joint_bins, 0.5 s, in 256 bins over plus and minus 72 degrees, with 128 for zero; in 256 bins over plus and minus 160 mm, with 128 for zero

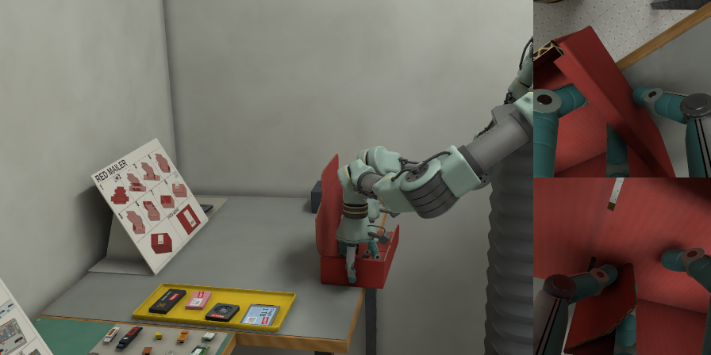R joints 26 7 -27 85 52 -110 -16, 533 -116 804, 24 8 -97, 20 97 13, 28, tips 0 -14 148, 42 25 144, 3 4 137. L joints 53 15 -76 75 84 -101 -5, 511 69 810, 3 3 -100, 8 100 3, 15, tips 0 20 145, 20 -6 140, 5 -5 143. Torso joints 479. Base. Camera 334 1651 1520, 22 -93 -28, -97 -22 -5

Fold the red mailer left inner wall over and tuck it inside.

128 128 128 128 128 128 128 56 128 116 133 121 128 130 125 132 134 132 140 136 146 143 128 128 70 128 133 129 132 121 132 107 121 131 128 128 128 128
